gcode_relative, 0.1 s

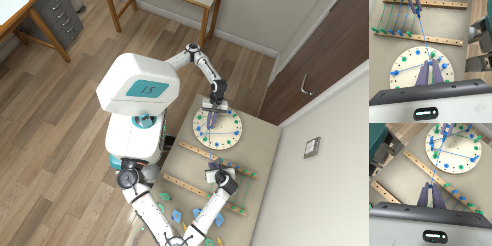R 409 -103 112, -13 45 -89, 97 26 -1, 13. L 383 113 112, 1 -47 -88, -100 0 -1, 12. Base. Camera 235 -307 1184, 0 36 -93, 99 11 5

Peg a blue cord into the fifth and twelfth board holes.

T1 G91 G1 X6.2 Y22.8 Z-0.2 A0.0 B0.0 C0.0 S0.0
T2 G91 G1 X-7.1 Y21.0 Z0.2 A0.0 B0.0 C0.0 S0.5
